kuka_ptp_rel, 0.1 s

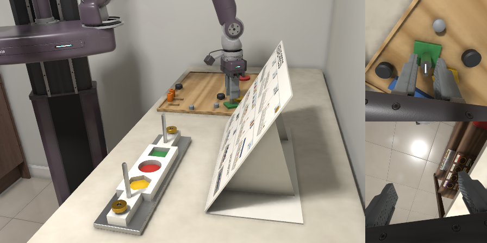R joints -16 -6 27 116 0 42 16, 332 -109 311, 0 0 -100, 0 100 0, 94. L joints 79 49 28 84 0 19 14, 140 587 55, 0 0 -100, -100 -4 0, 28. Torso joints 845. Base. Camera 1166 206 465, -89 17 -42, 22 97 -6

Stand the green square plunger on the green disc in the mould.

L: PTP_REL {A1 -0.01, A2 0.74, A3 0.07, A4 -0.50, A5 0.01, A6 -0.31, A7 0.00}
